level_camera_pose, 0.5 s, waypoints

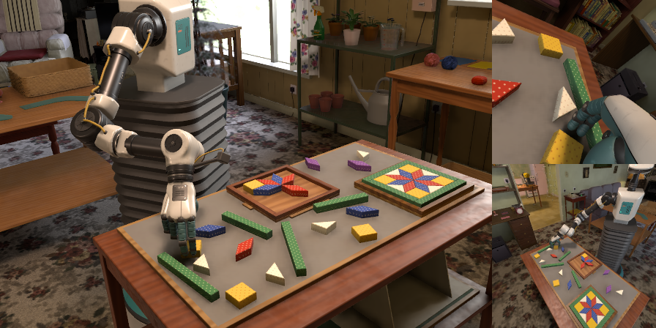R -161 614 957, 0 100 0, 1 0 -100, 55, tips 15 12 124, 24 82 125, 6 82 125, -10 40 66, -21 39 60. Base. Camera 656, -2 41 91, 100 5 0
R460653489500600500501500400055t500500500i500500500m500500500r500500500l500500500 B500500500

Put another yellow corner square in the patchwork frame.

R460655489500600500501500400049t500506500i500495500m500494500
